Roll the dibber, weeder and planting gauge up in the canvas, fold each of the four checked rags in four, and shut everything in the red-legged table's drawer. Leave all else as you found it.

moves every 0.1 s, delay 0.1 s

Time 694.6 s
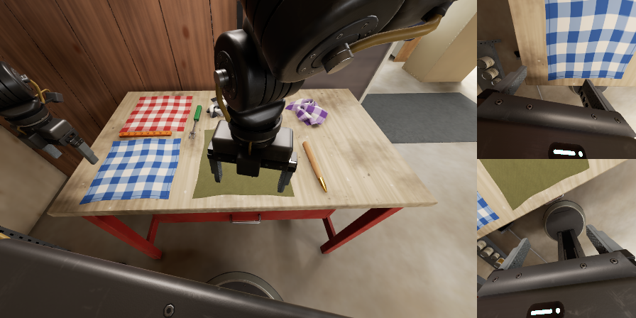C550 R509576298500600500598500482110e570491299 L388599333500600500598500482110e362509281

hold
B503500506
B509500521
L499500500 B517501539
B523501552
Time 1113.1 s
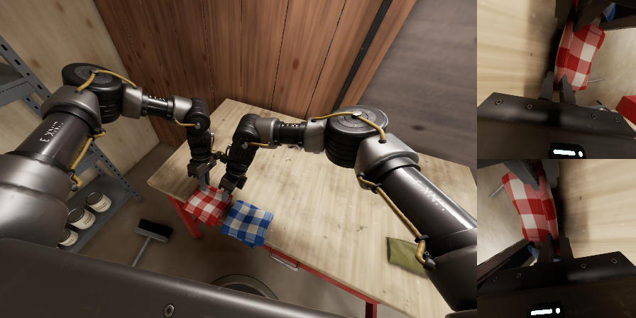C550 R492652331473595482540528587019e562563319 L472652340501595468456472415019e423554342

R501500503508500496507 L502500504508500496507
R502500504508500496500 L502500504508499496500
R502500505508501496504 L502500504508499496504
R503500505507501496500 L502500505507499496500
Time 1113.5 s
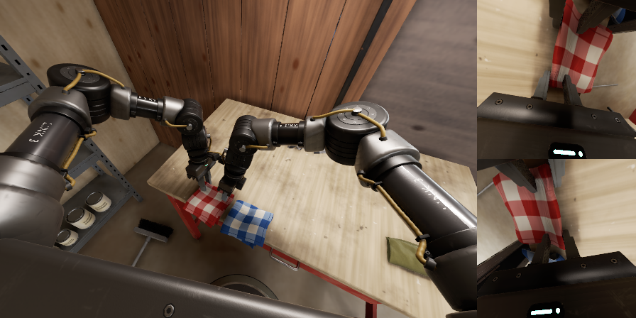C550 R492652333479597493542516589030e561561319 L473652342507598479456484412030e417553341

R504500506506501497500 L504500507506500497500
R504501508504500497500e498494499 L504500508505500498500
R505501510504500498500e497494500 L505501510504500498500e500496500
R505500511503500498500 L505501511503499498500e503496502
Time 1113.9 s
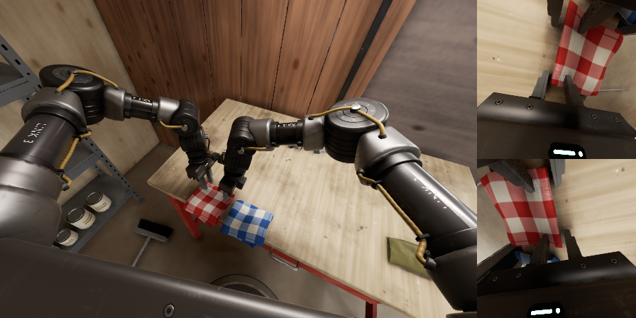C550 R494652336483598500543507590030e559559319 L474652345511599487456493411030e416553340

R506500511503500498503 L506500511503499499503e504500501
R506500510503500499500 L505500511503500499500e503501501
R507499510503500499503 L505499511503500499504e503500501
R509497509503500498500 L505497511503500499500
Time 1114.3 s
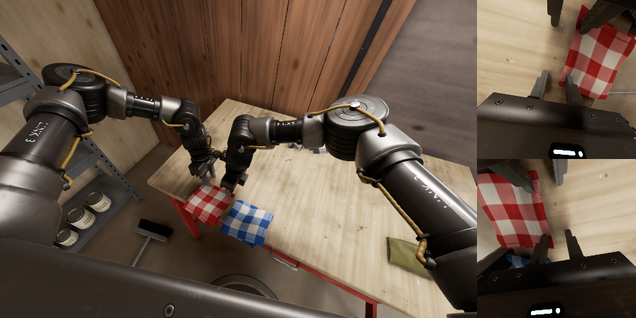C550 R497652340485599504543503590034e560558319 L476652350512599491456497410034e417553341

R511494508502500498500 L505494510503501499500
R514489506501499498500 L504489511503502500500
R517485503500498498500 L503484511502502502500
R520482501500497497503 L502481510502502502500
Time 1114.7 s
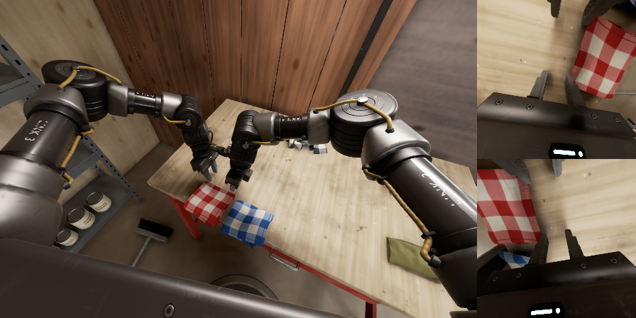C550 R502649343488599506542500591034e563554320 L478649355512599494454500411034e419550341

R521481501499497497500 L502481509502503502503
R521480500499497497500 L501480510502503503500
R520480500499498497500 L501481510501503503504
R519482500499498498500 L502482509501502502500
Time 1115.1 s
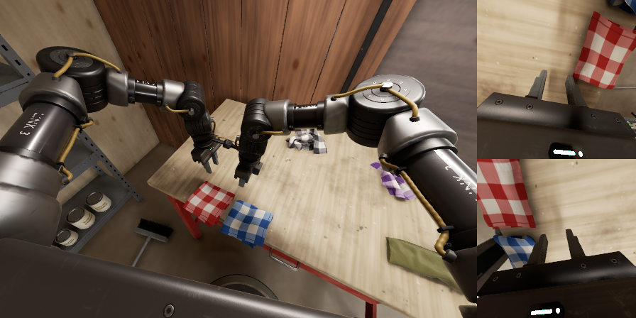C550 R511641343492600505538499592037e569547320 L479640359508600496451501413038e422544341

R516485500499498498500 L502485507501502502500
R512489500499498498500 L501488505
R507493500 L500493503500501501500
R503497500
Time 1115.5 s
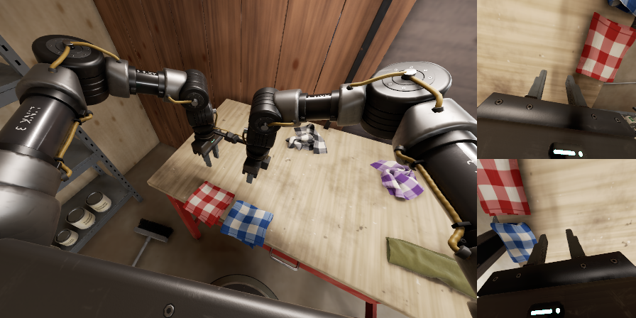C550 R516636343494600503536499593037e572543320 L479636361506600497449500414038e423541342

hold
hold
B501500499
B508500493
B520500483
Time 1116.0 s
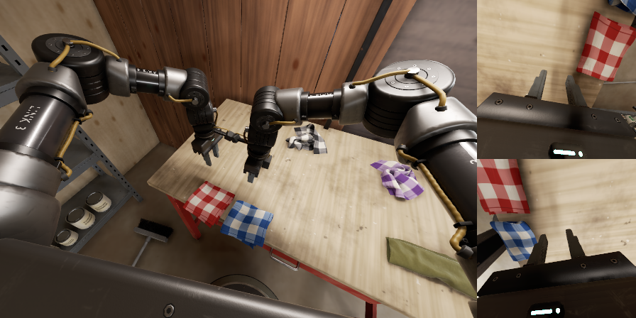C550 R516635343494600503536499593037e573543320 L479635361506600497449500414038e424541343

B534499471
R503503504 L503502505 B546498461
L504502504 B554498454
L503501502 B558498453
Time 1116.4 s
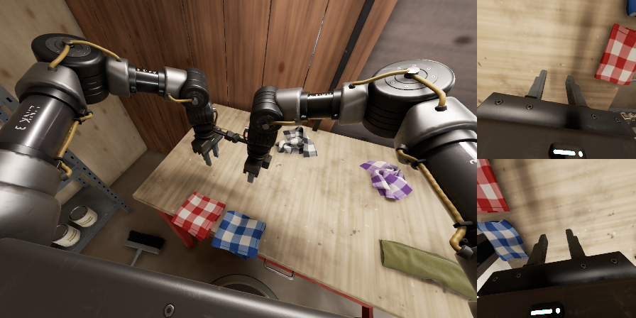C550 R516635343494600503536499593037e576543322 L479635362507600497449501414038e427541346

B556498453
B553498455
B544498462
B532499473
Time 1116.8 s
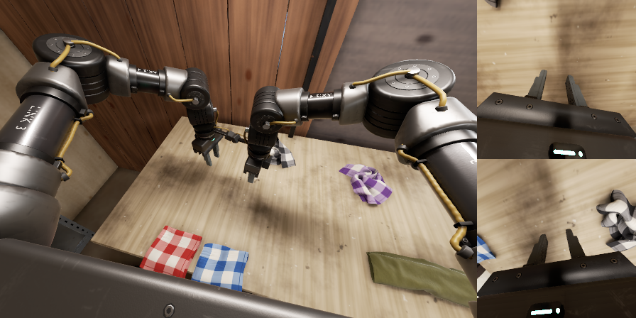C550 R516636343494600503536500593037e575543320 L479636361506600496449500414038e426541344

B518499485
R497497496 L497497496
hold
hold
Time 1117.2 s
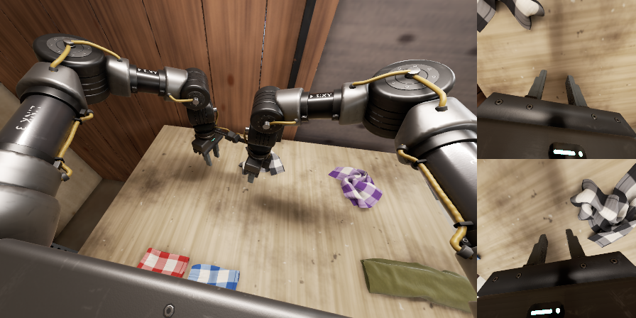C550 R516636343493600503536500593037e572543318 L479636361506600496449500414038e423540340

hold
hold
hold
hold
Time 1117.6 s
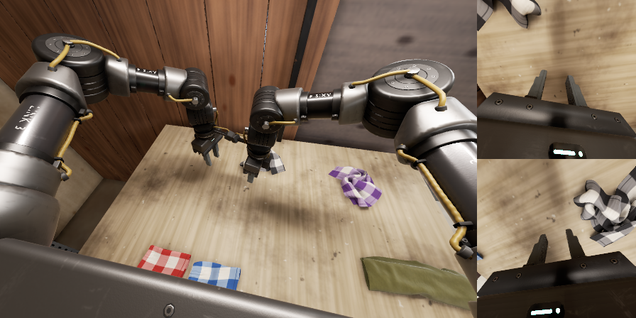C550 R516636343494600503536499593037e572543319 L479636361506600496449500414038e423541341

L499499498
hold
hold
R502501502 L502500503500502500500 B500500500
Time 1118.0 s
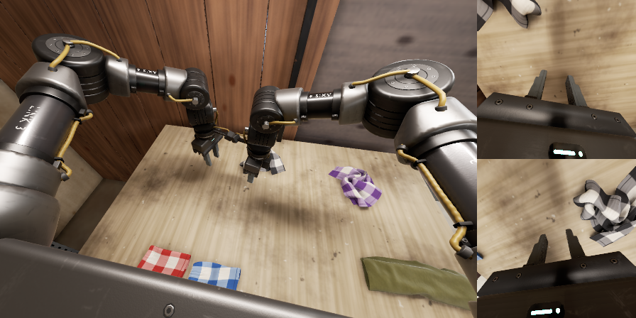C550 R516635343494600503536499593037e573543320 L479635361506600497449500414038e424541342

R504500502500499500503 L503500504501504500500
R507499502 L506500508502507500500
R510499503500498500500 L509500511503510500500
R514500505500498501500 L512500515504513500500
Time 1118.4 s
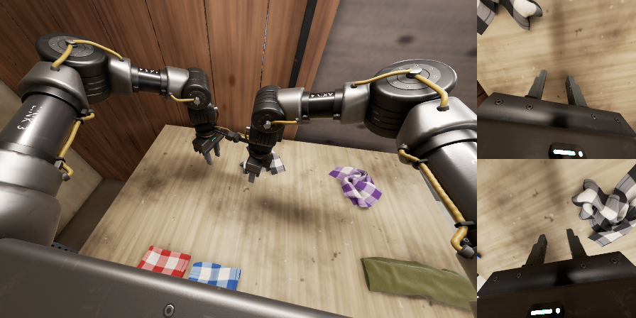C550 R518635344494600503535499594040e575543320 L481636364506600498443502418038e427540342

R516501507500498501500 L513500517505515500503
R516501507499498501500 L513500518505515500500
R516500506499498500500 L514499518505516501504
R516500506500497500503 L514500518505516501500
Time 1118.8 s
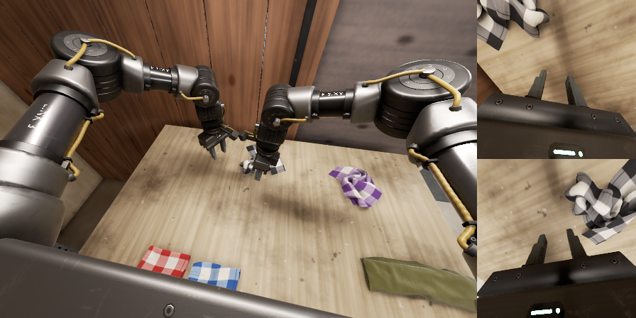C550 R524636347492600502532501595040e580543319 L486636371506600503427506432042e434540343

R516500507 L514500518506516501500
R517500507500498501500 L514500518506516501500
R516500507500497501500 L514500518505516501500
R516500507500496501500 L515501518505515502500
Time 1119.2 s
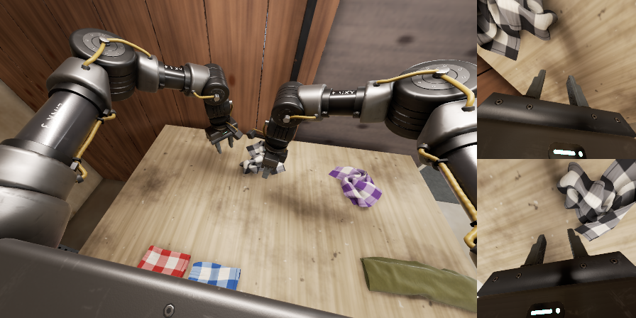C550 R531636349492600502529501596043e585543318 L492636378506599509413509452042e441539343

R516501508500495501500 L517502518505515502500
R516503509501494501500 L519503516505516502500
R516504509501493501500 L521503515505516503500
R516505510501491502500 L523504514505516503500
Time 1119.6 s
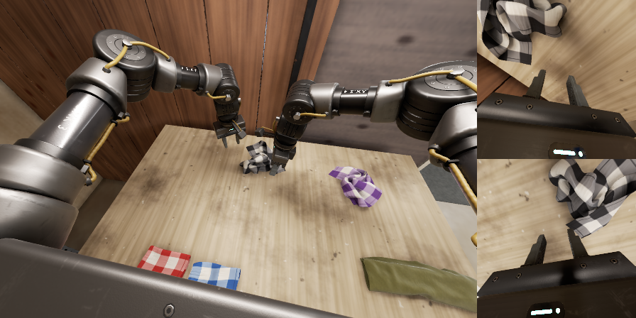C550 R537637353490599502521500598043e590543317 L499637385505599514404509473042e452541342

R516505510501490502500 L524505513504515504500
R515506509502491502500 L522505512504513503500
R512505509502492502500 L519504510504511503500
R509503506501495501500 L513503507503508502500e515510497
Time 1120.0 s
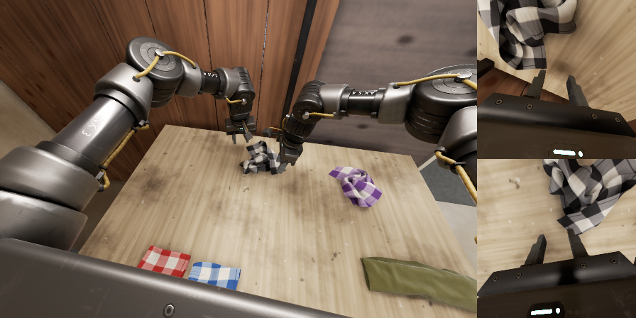C550 R544639357487599502508499600043e593544316 L508639391504598519400505494042e464543340

R505501504501497500500 L508502505502506501500e509509498
L503501503e504505499
R500500500500499500500 L501500501500501500500e501503500
Re499497500 Le500502500
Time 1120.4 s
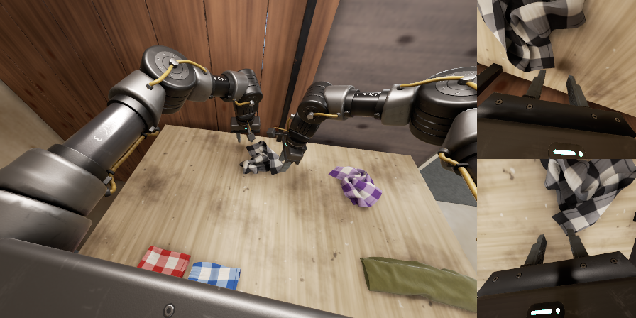C550 R546640358486599503504498600043e594545316 L511640393504598521400504501042e467547340

hold
hold
R500500500
R499500501500501500500 L500501500500501500500
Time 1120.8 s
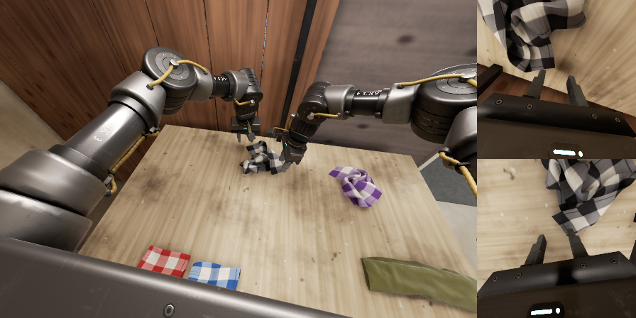C550 R546639358486599502504498600043e594543316 L511639393504598520400504501042e467546340

R499501502500502500500 L502501500500502500500
R498502503500505500500 L504503501501505500500
R496503505499508500500 L507504503502509501500
R495504507499511500500 L509506504502512501500
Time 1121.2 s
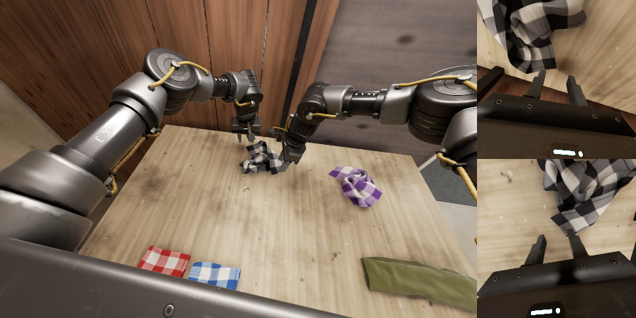C550 R545640360486599503511499599043e592545317 L513640393505598521400503508042e468547340

R494506509499513500500 L511506504502514500500e505509499
R494507510499514501500 L511507505503514500500e504510499
R493506510499514501500 L512508505503515501500e508512498
R494507509499513500500 L511509505503514501500e508511496
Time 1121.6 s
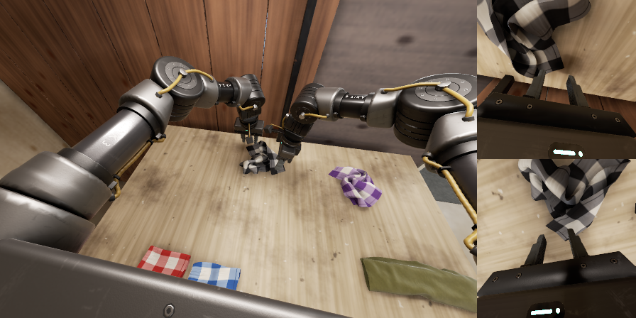C550 R542642364486599504529501596043e589548318 L517643395508597523404501529042e471551339

R495507508499511500500 L510508504503512500500e505511499
R495508507500509500500 L508508503502509500500e505510497
R497510504500506500500 L505510501501506500500e505511498
R498511502 L503510501501503500500e504510499
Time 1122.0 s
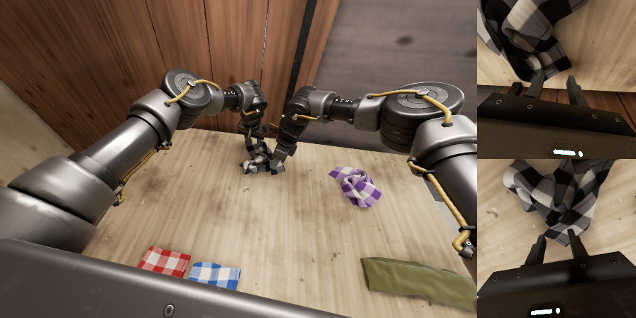C550 R540647366487599504542502591043e584553319 L521648397511596524409500541042e474556338

R500510502500501500500 L502509501e502511499
R500511501 L501509501
R500511501 L500510500
R500511501 L501509500
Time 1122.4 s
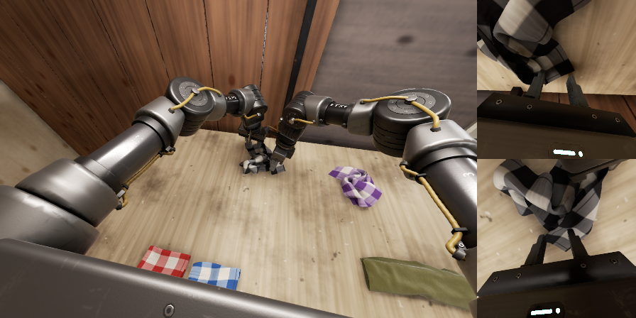C550 R540651367487599504543502590043e583556319 L521651397512596525409500542042e475560337

R500510500 L501509500
R500507500 L501507500
R499504500 L501504500
R499502500 L500502500
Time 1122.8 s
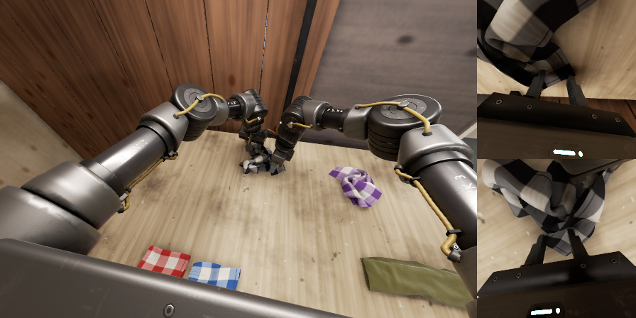C550 R540654367487599504542502591043e582558319 L522654397512596525409500542042e476563336

hold
hold
R500500500
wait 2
R502501499 L500500500
R504502498 L500502500
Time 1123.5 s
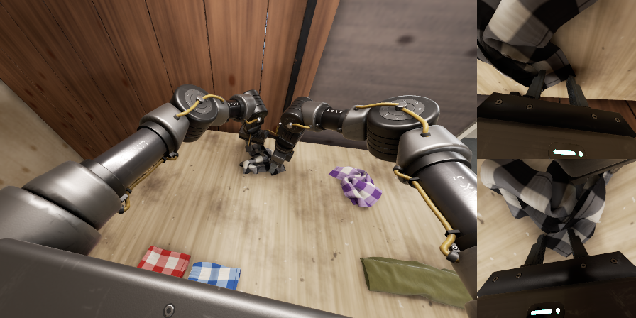C550 R540655367487599504542502591043e582558319 L522655397512596525409500542042e476563336

R504504499 L500503500
R501504499 L500504499
R500503500
R500504500500500500496 L500503499500501500494
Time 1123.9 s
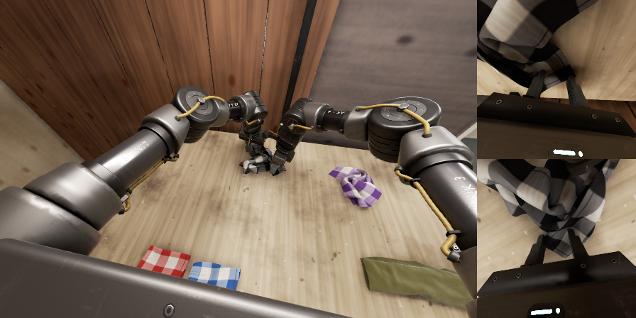C550 R541655367487599505542501591043e583559319 L522655397512596525409500542042e476564336

R501503501 L501503500
R501503501499500500490 L502503499499500500493
R501503502 L503503499
R501503502499500500497 L503503498499500500496
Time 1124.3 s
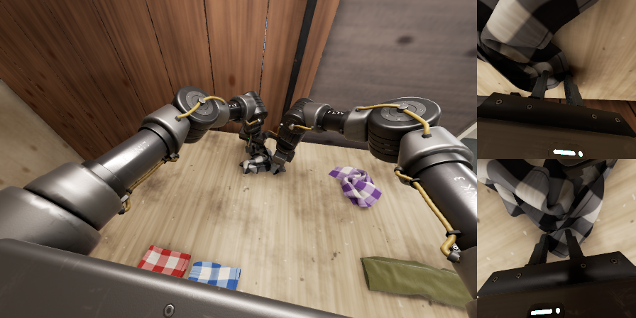C550 R541655368487599505542501591033e582559319 L522655397512596525410500543031e477564336

R502503503 L503503498500500500500
R502503503500500500495 L503503498500500500495
R502503503 L504503498
R502503502500500500496 L504503499499500500496
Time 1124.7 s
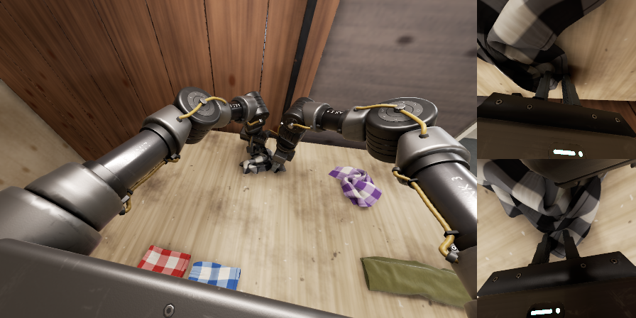C550 R542655369487599505542501591025e582559319 L523655397511596525410500543022e478564336

R502503503 L504503499
R502503503499500500495 L503503498500500500495
R502503503 L503503498
R502503503500500500492 L503503499500500500493
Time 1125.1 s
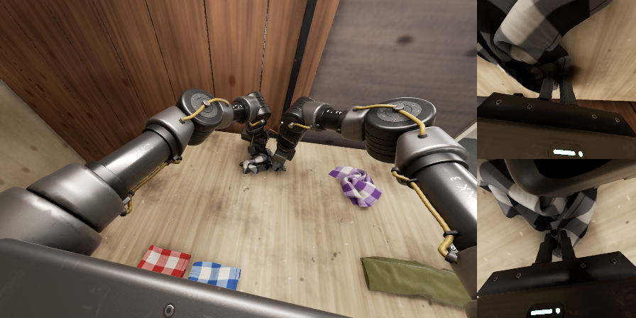C550 R542655370487599504542502591016e580560319 L524655396511596525409499542014e479564335

R502503504500500500492 L504503498499500500493
R503504505500500500495 L504503498499500500495
L504503498
hold
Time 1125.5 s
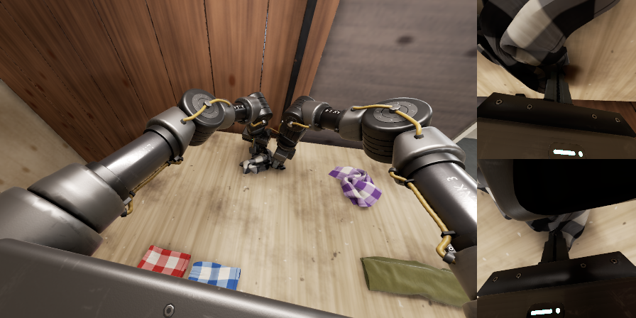C550 R543655371487599504542502591002e580560319 L525655396511596525409499542002e480564335

R501504501
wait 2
R501502500 L501501500
R502500500 L500499500499501500500
R502496500 L499495500
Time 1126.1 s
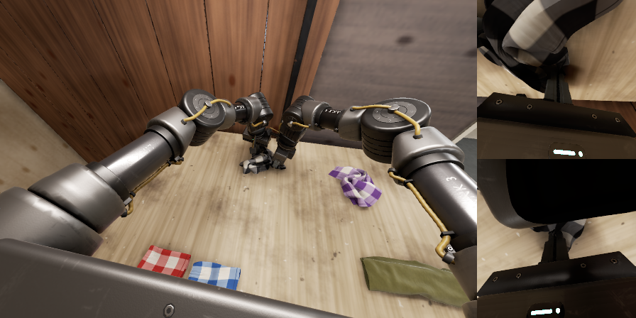C550 R543655371487599505542502591002e580560319 L525655395511596525409500542002e480564335

R503491500500499500500 L497491499500502500500
R503487499 L496487498500502500500
R503485499500498499500 L495485498499502501500
R502485499 L496484498499502501500
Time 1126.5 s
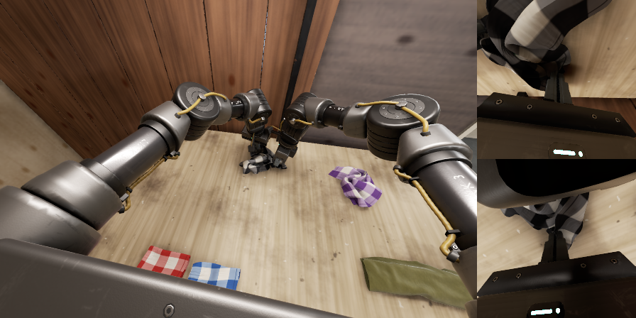C550 R544651371487599505541501591002e582556319 L524651395512596524411500545002e476559336

R503485499 L496484498499502501500
R503484499500499500500 L495484498499502501500
R503484499500498500500 L495485498499503501500
R503483499500498499500 L495484498499504501500
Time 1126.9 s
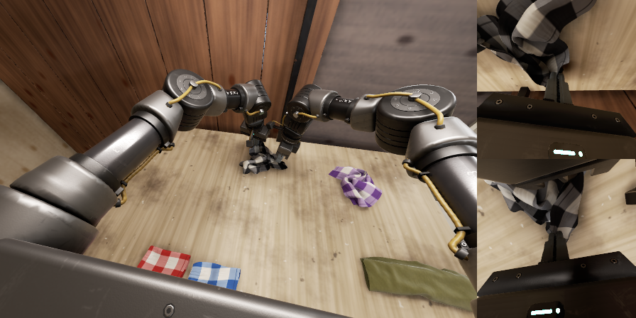C550 R545645370487599504540501592002e584552319 L522645394511597522412499548002e473553338

R503482499500498499500 L495482497499505502500
R503481499500498499500e502482499 L494480496499507502500
R504478500500497499500 L492479495499510503500
R504476500500497498500 L491477494498514504500
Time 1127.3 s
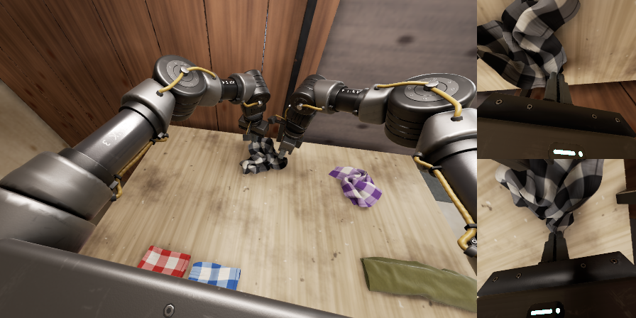C550 R547637370489599504537500593002e585545318 L520637393510597520417497555002e469546339

R503475500501497498500 L491475493498516504500
R503475500501497498500 L491474493498516504500
R503475500501496498500 L491474493499516505500
R504474501500496498500 L491475493499517505500
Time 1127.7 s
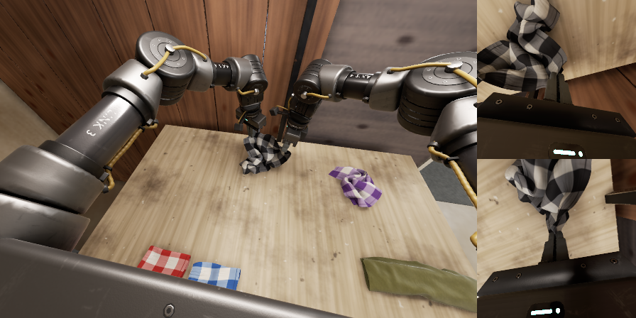C550 R548627370491599505533498595002e586537317 L516627390509598516431494572002e467536339

R504473501500497498500 L491474492498518504500
R504474500501497498500 L491474492498518504500
R503475500501497498500 L491474493498517504500
R503475500501497498500 L492475493498517503500
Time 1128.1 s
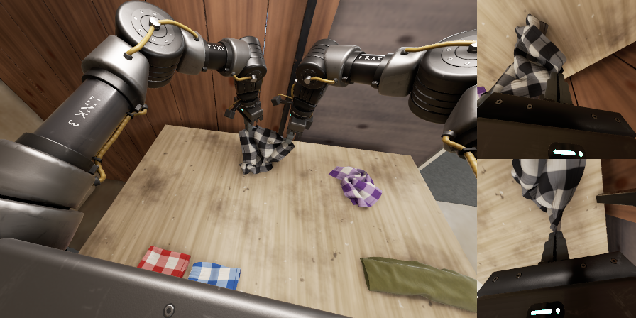C550 R550616371494600506528496596002e586530316 L513616387506599512452492587002e464526337

R503475501500497498500 L493475493499517503500
R502476501500497498500 L493476493499517503500
R502478501501497498500 L495477493499517503500e497485495
R502478501501497499500 L496478494499518503500
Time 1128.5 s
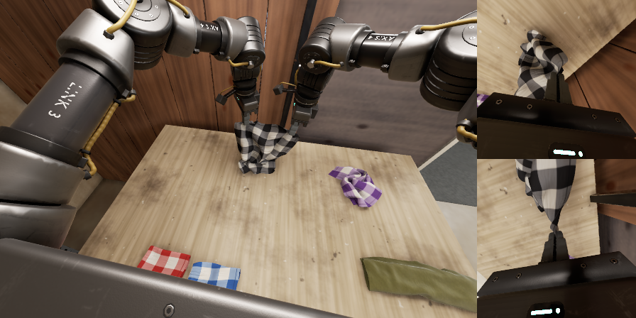C550 R551606371496600506524495597002e584523314 L510606384505599509474492596002e462518335

R502478501500497499500 L497478494499517503500
R502478501500498499500 L497478493500517503500
R501479500501498499500e496484495 L497479493500517503500
R501481500501498499500e497485495 L496481494499515503500e500488494
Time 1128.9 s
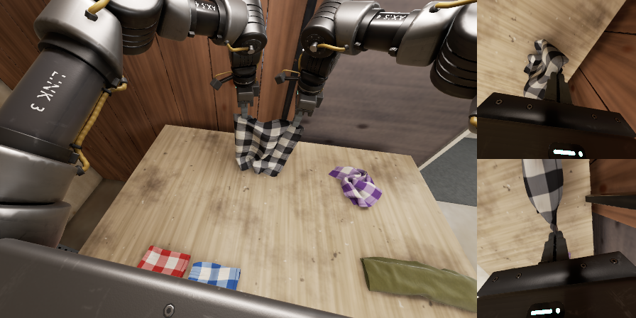C550 R552597372497600507520494598002e582517313 L508597382503600508499492600002e462511332

R500484500e497488496 L497484495499513502500e500493497
R501489501500499500500 L498489497500509501500e499495498
R501493501500499500500 L499493499500506501500
hold
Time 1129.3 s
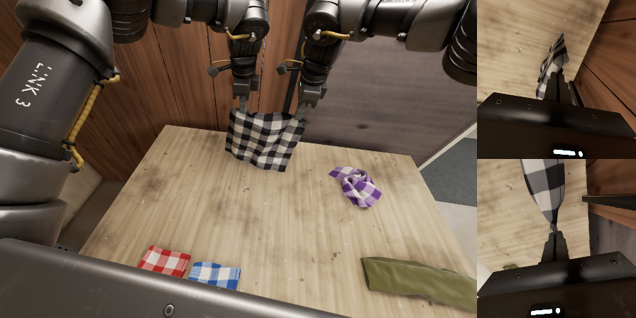C550 R552591372498600507518493598002e581514311 L507591380501600507516493598002e462508331

hold
hold
hold
L500500500500501500500
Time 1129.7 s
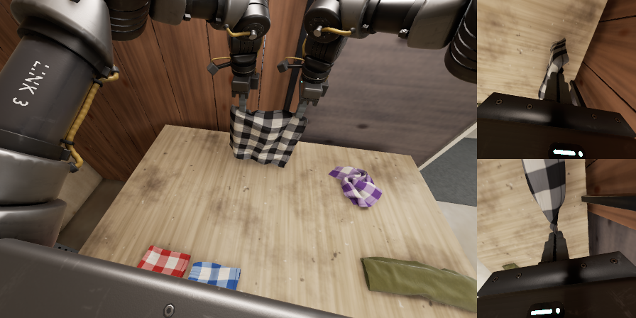C550 R552591372498600507518493598002e581513311 L507591380501600507517493598002e462508331

hold
hold
hold
hold
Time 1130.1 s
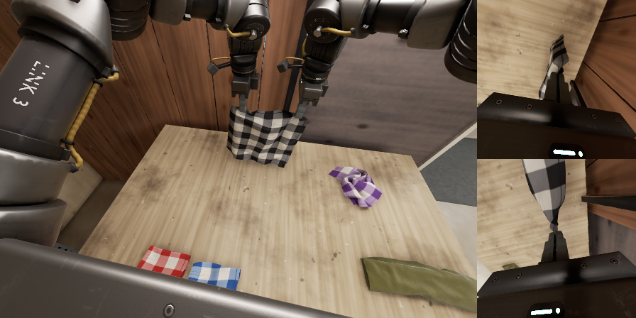C550 R552591372498600507518493598002e581514311 L507591380501600507518493598002e462508331

hold
hold
R500499500
hold
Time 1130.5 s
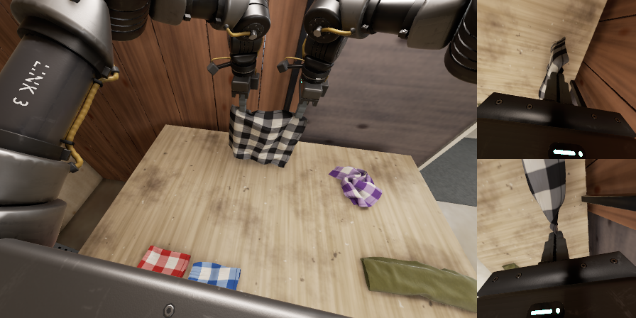C550 R552591372498600507518493598002e581514311 L507591380501600507518493598002e462508331

hold
hold
hold
hold
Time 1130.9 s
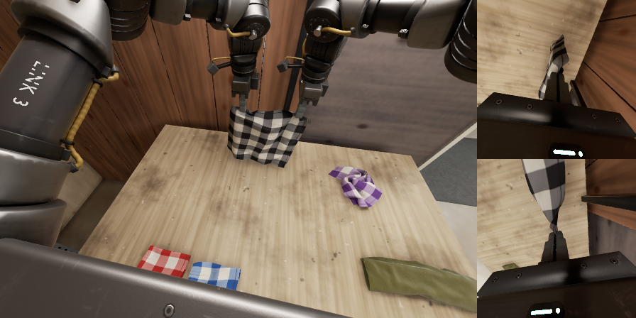C550 R552591372498600507518493598002e581513311 L507591380501600507518493598002e462508331

hold
hold
hold
hold
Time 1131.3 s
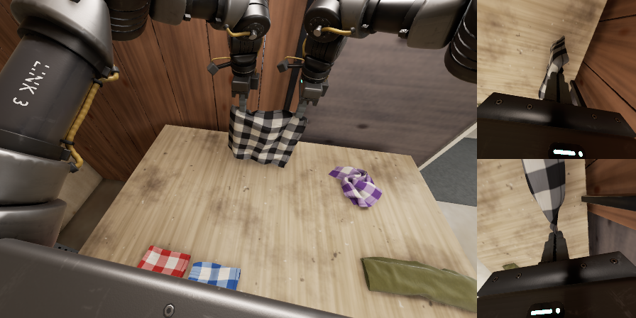C550 R552591372498600507518493598002e581513311 L507591380501600507518493598002e462508331

hold
R500500499500499502500 L500500499500500498500
R500500499501499503500 L499499500499500496500
R501500500501500506500 L498499500499500493500
R502500500502500509500 L497500500498500490500
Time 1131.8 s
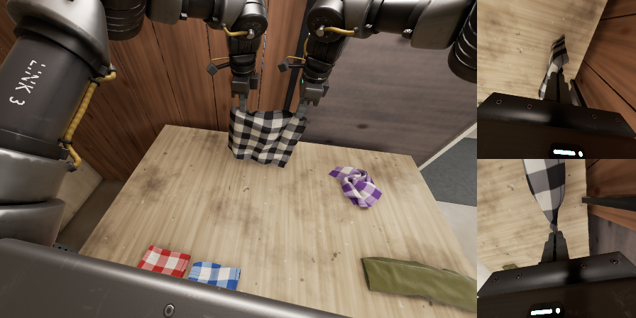C550 R552591372495600508518493598002e585514311 L507591380505600506518493598002e458508332

R503500500502500513500 L497501500497501487500
R503500499503499514500 L497501501497501485500
R503499499503499515500 L498500501497501484500
R503499499502499514500 L497499500497501485500
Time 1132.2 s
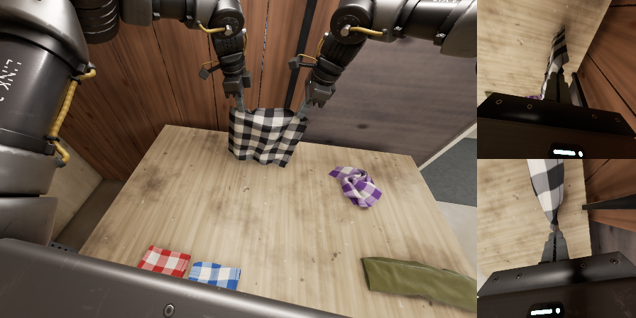C550 R553591372478597511518493598002e600518308 L506591380523597503517493598002e442511335

R503499499502500513500 L497499500498501486500
R502500499502500511500 L497499500498500488500
R502500499502499508500 L498500500498500491500
R502500499501499505500 L499500500499500494500
